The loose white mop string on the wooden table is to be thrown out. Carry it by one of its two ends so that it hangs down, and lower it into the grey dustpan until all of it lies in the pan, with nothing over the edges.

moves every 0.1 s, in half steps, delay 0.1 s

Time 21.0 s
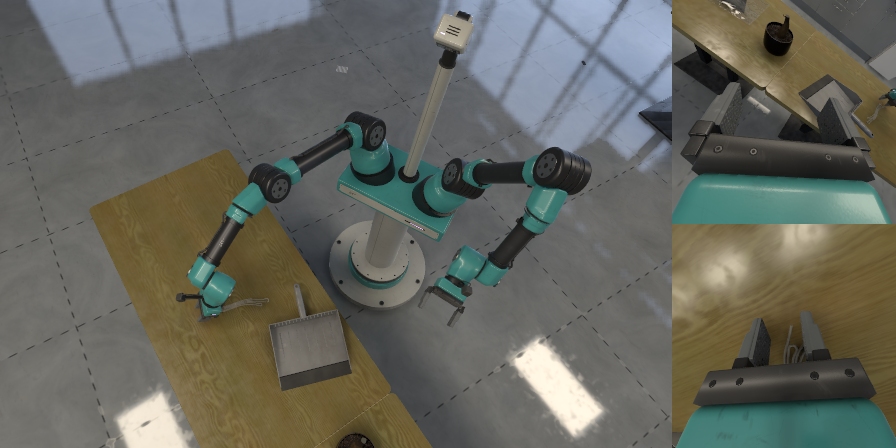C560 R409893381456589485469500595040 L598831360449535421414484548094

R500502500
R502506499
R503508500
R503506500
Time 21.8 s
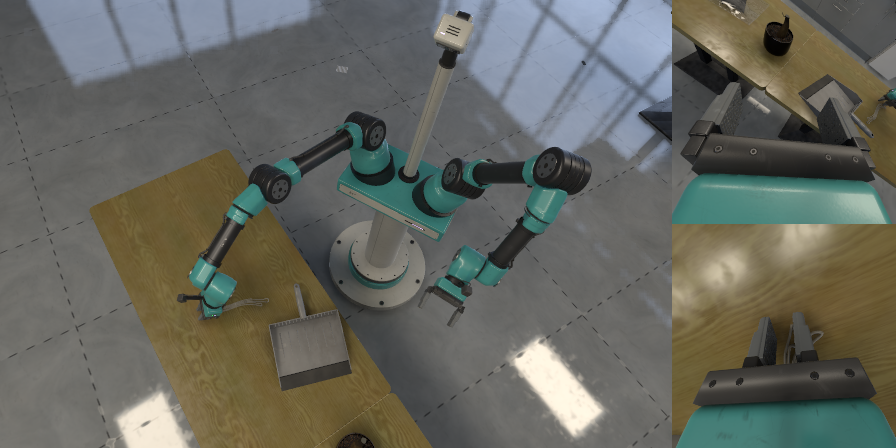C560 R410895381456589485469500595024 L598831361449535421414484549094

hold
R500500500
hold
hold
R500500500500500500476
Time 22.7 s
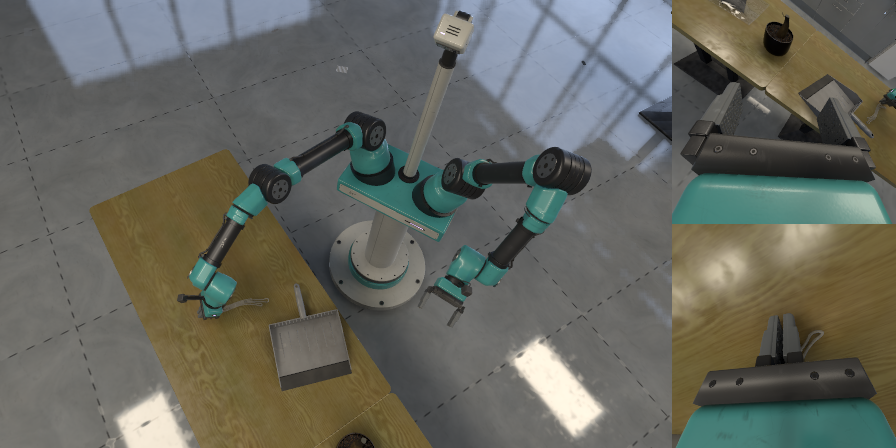C560 R410895381456589485469500595002 L598831360449535421414484549094

hold
R501500502
R501488502
R500474500
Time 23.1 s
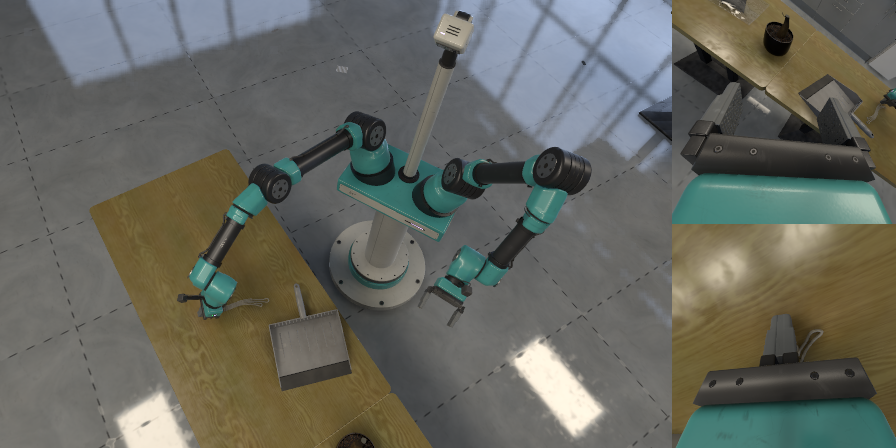C560 R410894381456589485469500595000 L598831360449535421414484548094

R502448499
R504424499
R509402498
R515394496
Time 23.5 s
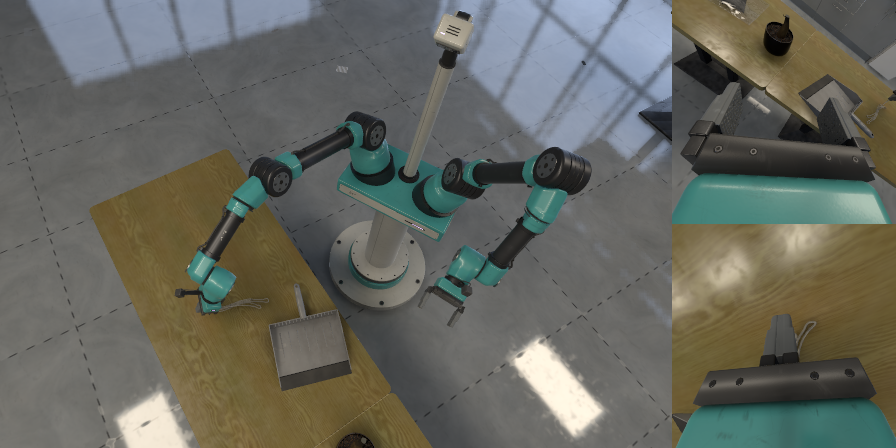C560 R411881381456589485469500595000 L598831360449535421414484548094

R519390495
R523394494
R526396495
R525400496
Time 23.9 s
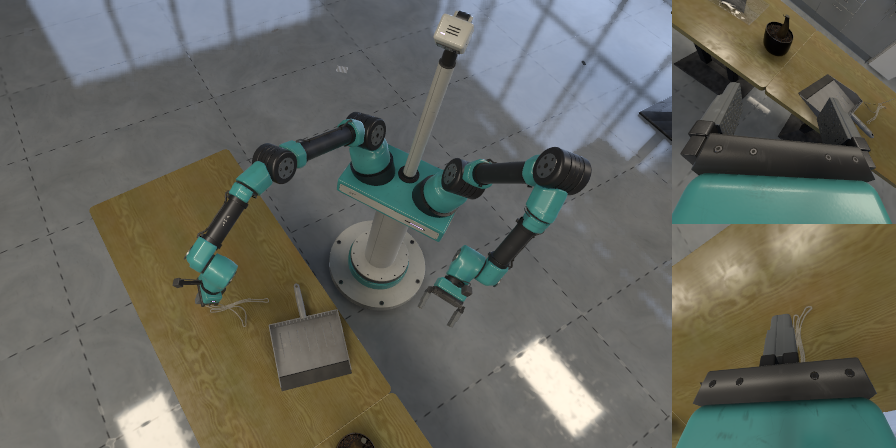C560 R416857380456589485469500595000 L598831360449535421414484548094

R522414496
R518424496
R515440496
R509462498
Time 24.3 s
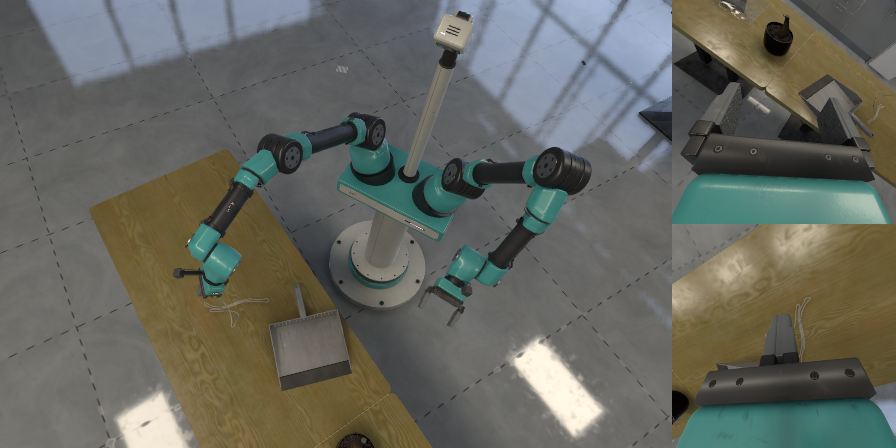C560 R420839379456589485469500595000 L598831361449535421414484548094

R506482498
hold
R500500500
hold
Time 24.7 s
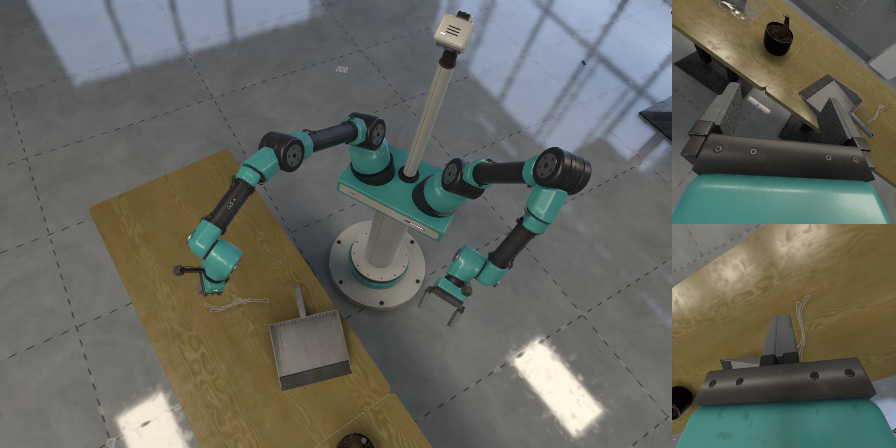C560 R421835379456589485469500595000 L598831360449535421414484548094

hold
hold
hold
hold
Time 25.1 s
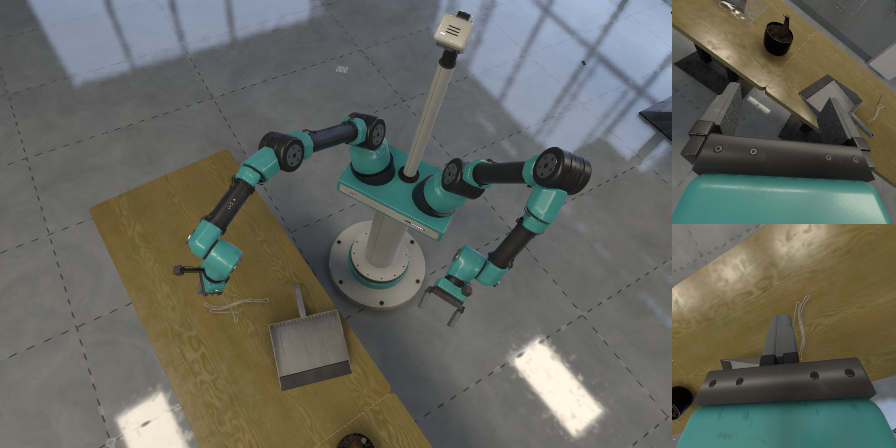C560 R421835379456589485469500595000 L598831360449535421414484548094

R502490503498498501500
R507476505497498502500
R509456508492496503500
R513440510491494505500
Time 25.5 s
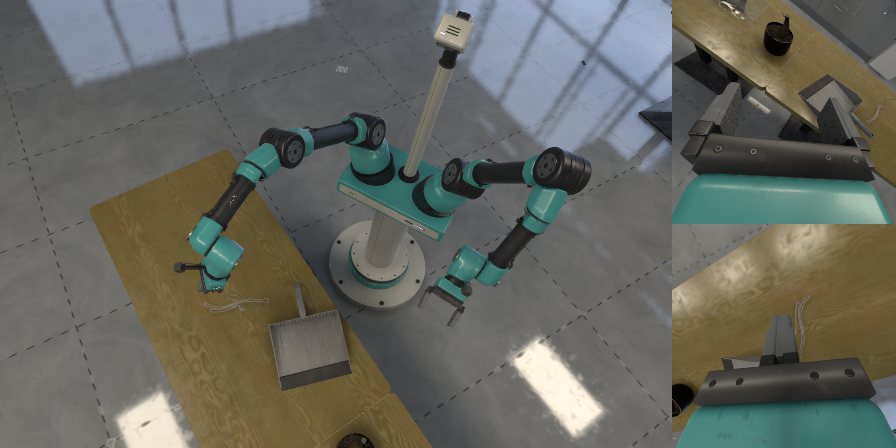C560 R422830380455587482467502594000 L598831360449535421414484548094

R516418518488492507500
R522406521483490508500
R523398523479490509500
R524394522479488509500
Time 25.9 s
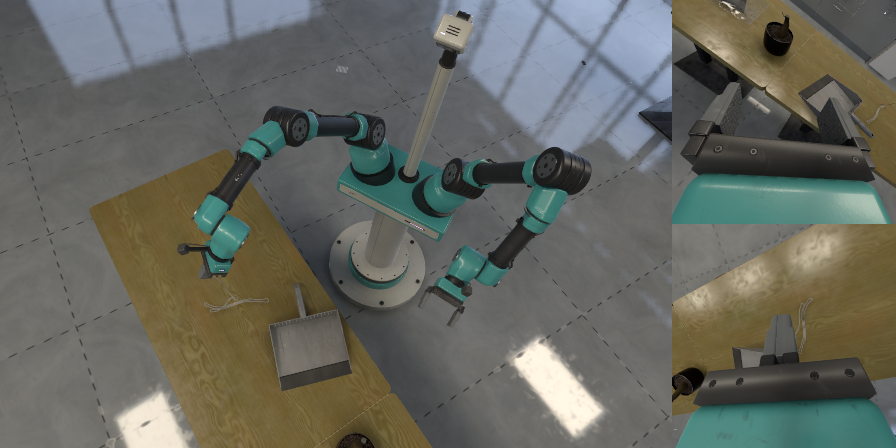C560 R426813384452583471461510592000 L598831360449535421414484549094

R524396522480490510500
R523396523477490510500
R523396523476490511500
R524394524476492511500
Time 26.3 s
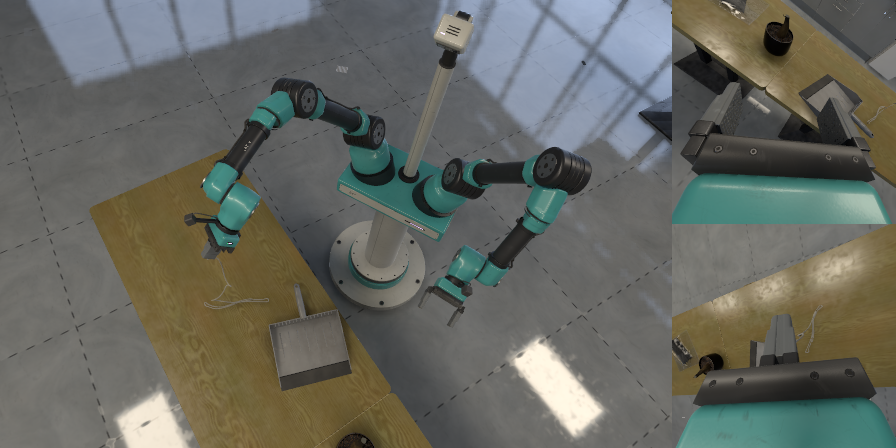C560 R431790389449572454453522585000 L598831361449535421414484549094

R526392523476492511500
R521394524474492513500
R523394523474492513500
R523396523474492513500
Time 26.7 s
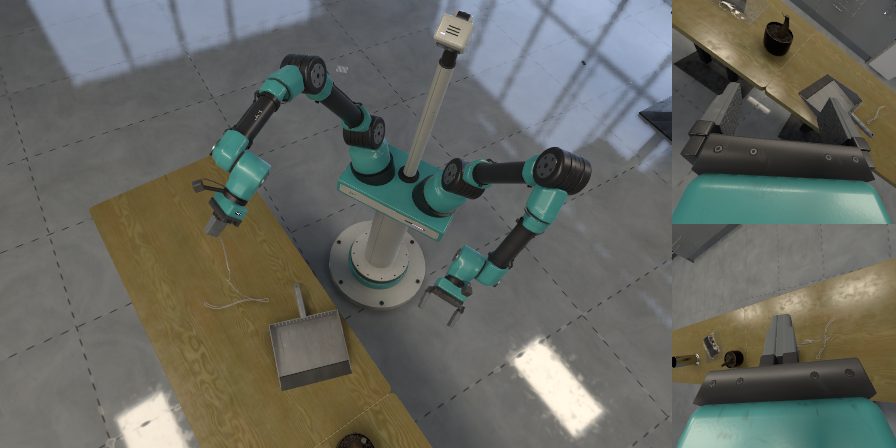C560 R437764395446555436444534576000 L598831360449535421414484549094

R523392523473492514500
R521392524473492514500
R521392524473492514500
R520392522471492515500
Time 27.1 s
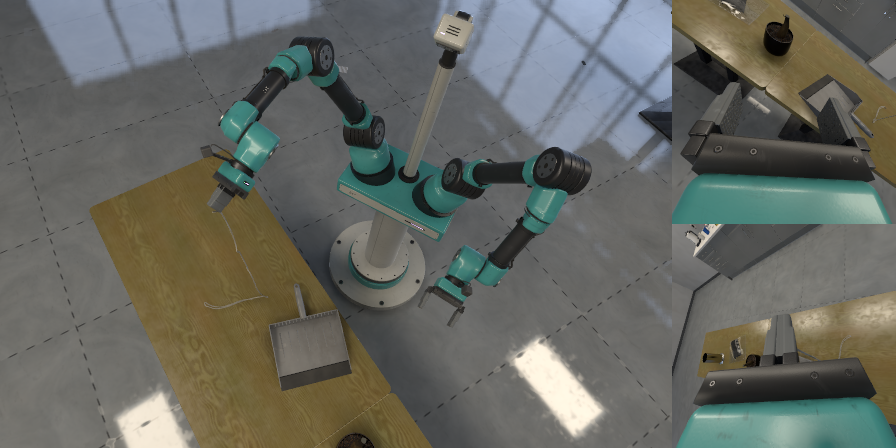C560 R442743400446538425437541566000 L598831361449535421414484549094

R520390522471492515500
R518390524471494515500
R518390524470494516500
R519392521471494518500
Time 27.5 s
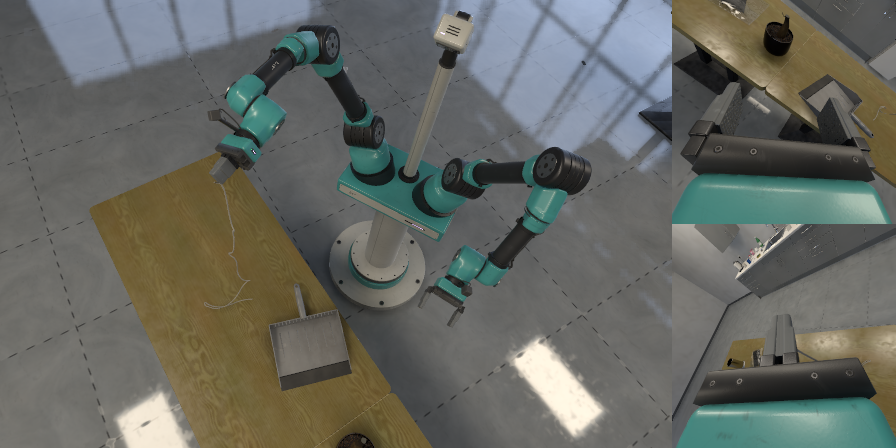C560 R446719405447514417429547553000 L598831361449535421414484549094

R517390522471494518500
R517390522470494516500 L498500501
R516388523468494517500 L489496506498502501500
R514386522468494517500 L476492511496506501500
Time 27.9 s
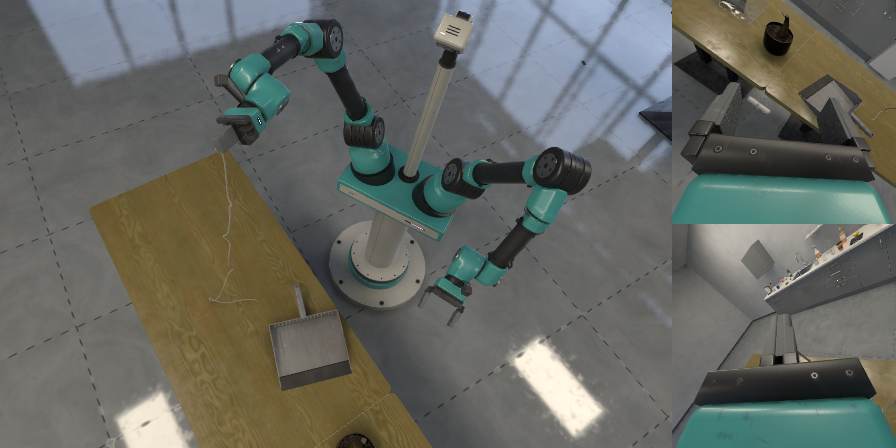C560 R450695410450488414421548539000 L598831361449534421414484549094

R512394519470496516500 L454486523492510503500
R512402519471496518500 L439482532489512506500
R511410517472496517500 L428478541487514505500
R510420515475496514500 L425474543487516505500
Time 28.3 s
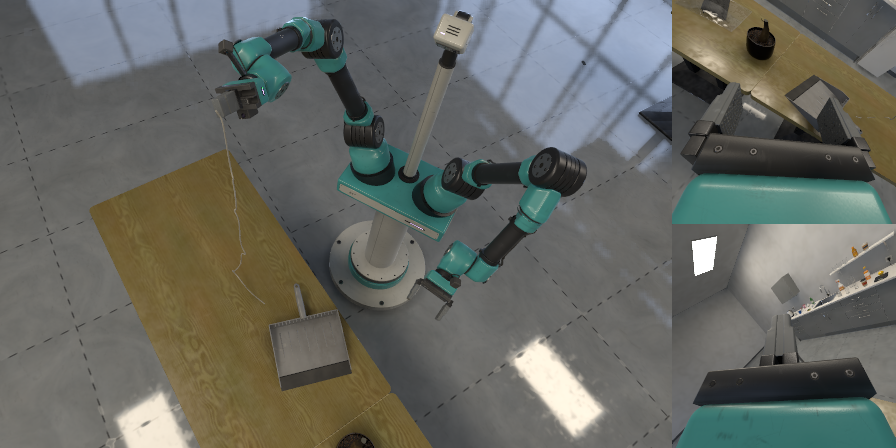C560 R453672415456463418414545526000 L587827366442528423418485556094

R508420514475498514500 L423474550485518507500
R508422514475498514500 L425476551485518507500
R508424514476500511500 L428476551487518505500
R510422515479500509500 L429474553487518505500
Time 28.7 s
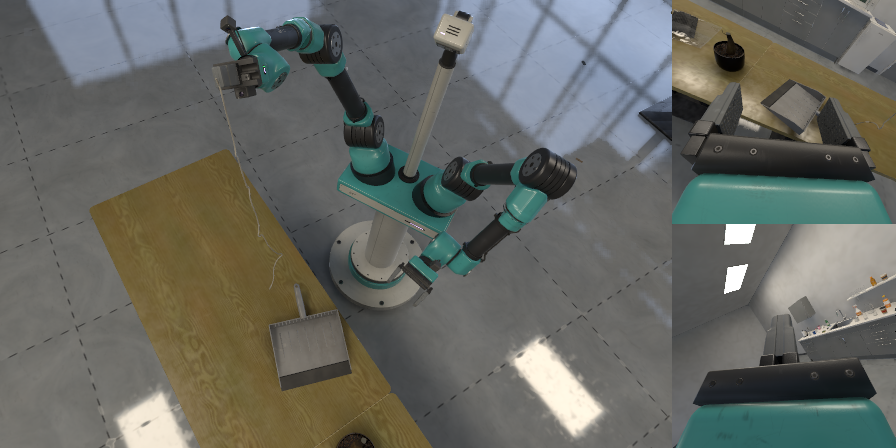C560 R455655418462444426410539516000 L570822377432517429427489567094

R514422512481500508500 L430474557485518507500
R520424510481500508500 L433476557485516507500
R530430502481498508500 L433476560487516505500
R545438496482496506500 L437476562488518507500
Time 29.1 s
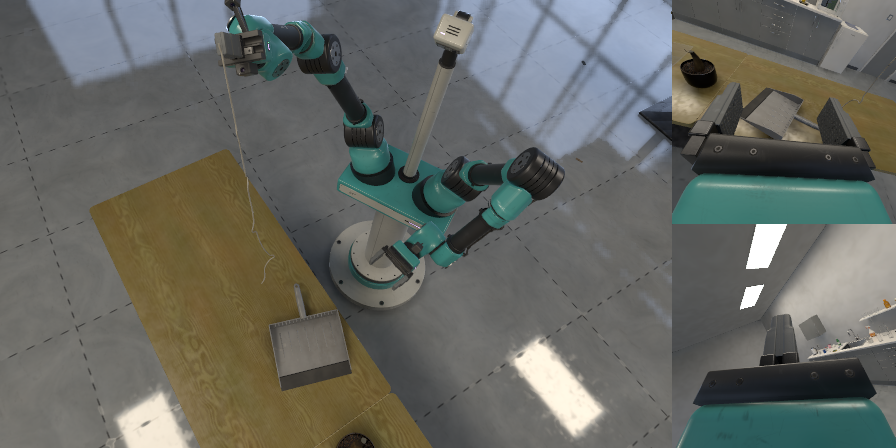C560 R459638421466432435407536510000 L554816389423507437436494577094

R562452485487492505500 L440478560488518507500
R576466474490486503500 L446480557487516505500
R584482468494484502500 L460486544491512505500
R587494465500484503500 L475492527494508502500
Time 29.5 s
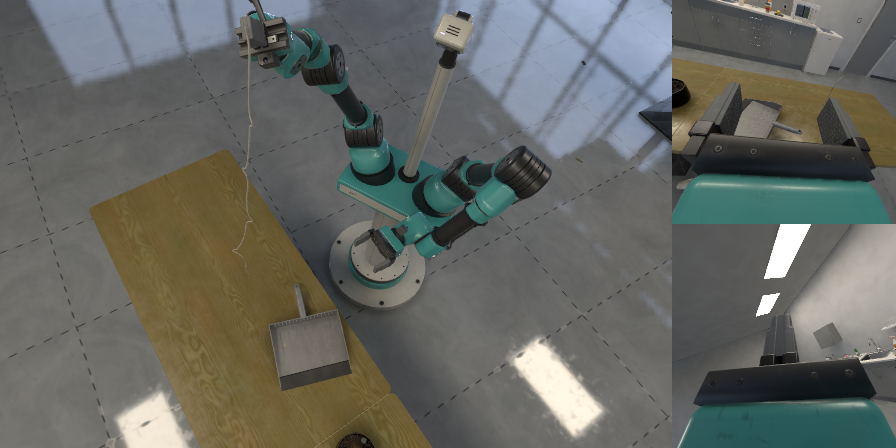C560 R476628416474425439406534499000 L541811403415498447447499585094

R587498465500484503500 L489494511
R587498462500484503500
R587500462500484503500
R588496467500486503500
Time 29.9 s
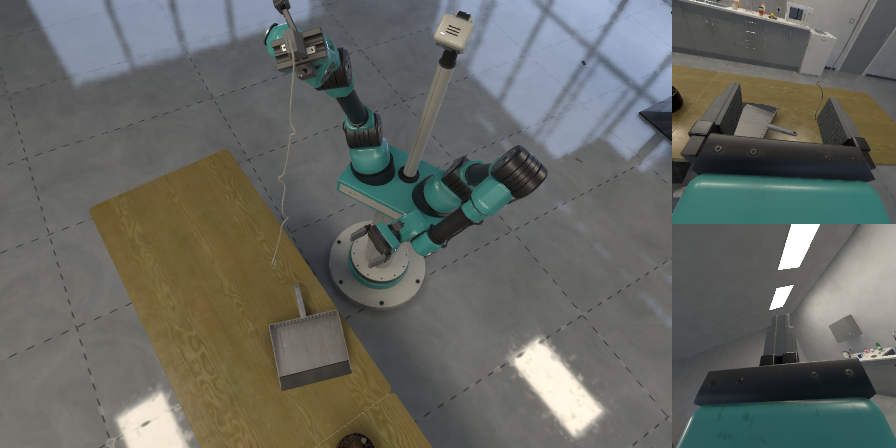C560 R492628409482425437406532489000 L540811404414497448448500586094

R584498465500486503500
R589500464500486503500
R587498468497486502500
R587498465497488502500
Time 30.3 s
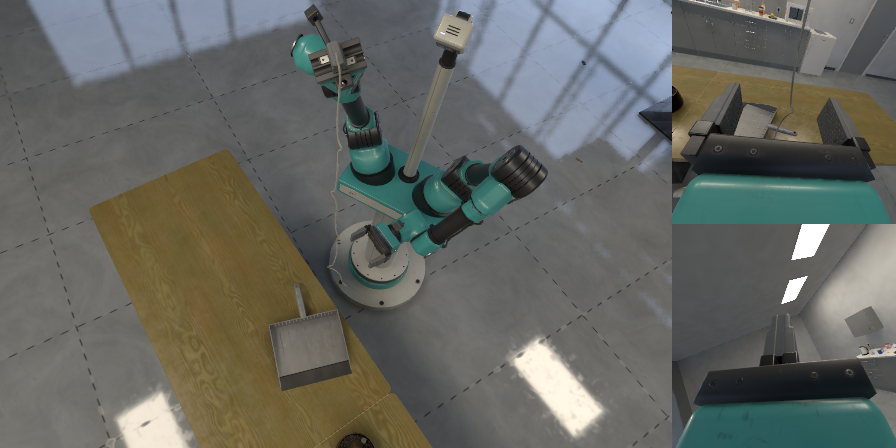C560 R514627401491424436407530477000 L540811404414497448448500586094

R575498469497490502500
R564498475496490501500
R546500481496494501500
R530500489497496502500
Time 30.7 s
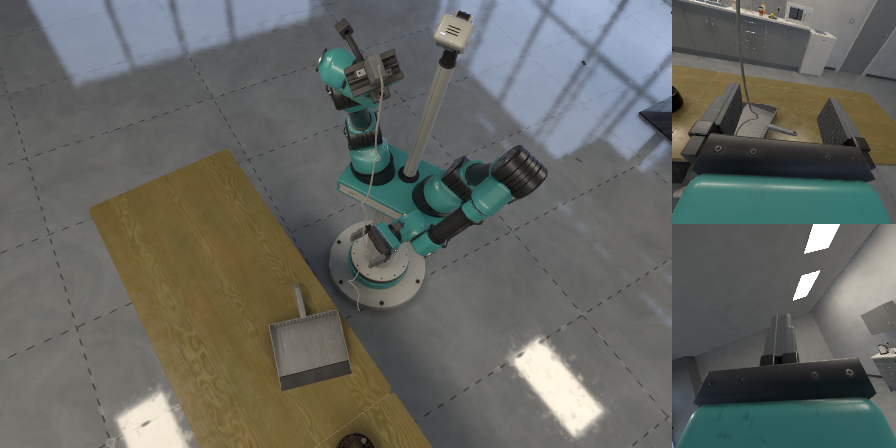C560 R527627396495422437409529471000 L540811404414497448448500586094

R513500495
hold
hold
hold
